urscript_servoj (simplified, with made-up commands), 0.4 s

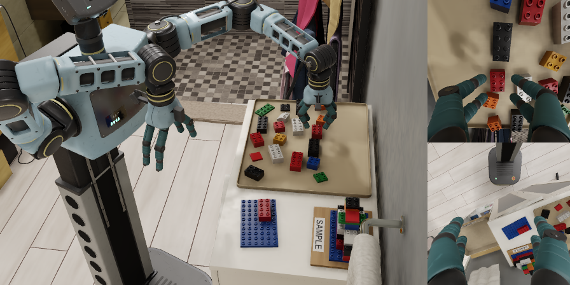R joints 157 29 -124 117 -36 76 153, 338 -84 285, 0 0 -100, 0 100 0, 112, tips 19 -66 131, 19 66 131, -19 66 131, -19 -66 131. L joints 96 71 -106 90 -88 80 -137, 481 419 59, 0 0 -100, -91 -41 0, 39, tips 18 28 131, 19 -28 131, -19 -27 131, -19 27 131. Torso joints 796. Base. Camera 984 -759 1062, -47 61 -64, 83 55 -8
right: servoj([2.7327, 0.4977, -2.1595, 2.0369, -0.6314, 1.3342, 2.6731])
right: rq_move(0)
right: set_thumb([0.019, -0.066, 0.131])
right: set_index([0.019, 0.066, 0.131])
right: set_middle([-0.019, 0.066, 0.131])
right: set_ring([-0.019, -0.066, 0.131])
left: servoj([1.6778, 1.2342, -1.8524, 1.5692, -1.5396, 1.3926, -2.3960])
left: rq_move(166)
left: set_thumb([0.018, 0.028, 0.131])
left: set_index([0.019, -0.028, 0.131])
left: set_middle([-0.019, -0.027, 0.131])
left: set_ring([-0.019, 0.027, 0.131])
set_torso([0.796])
set_base([0.000, 0.000, 0.0000])

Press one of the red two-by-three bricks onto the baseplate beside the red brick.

left: servoj([1.6571, 1.2360, -1.8577, 1.5516, -1.5450, 1.3687, -2.4142])
left: rq_move(165)
left: set_middle([-0.019, -0.028, 0.131])
left: set_ring([-0.019, 0.028, 0.131])
set_base([0.000, 0.000, -0.0004])
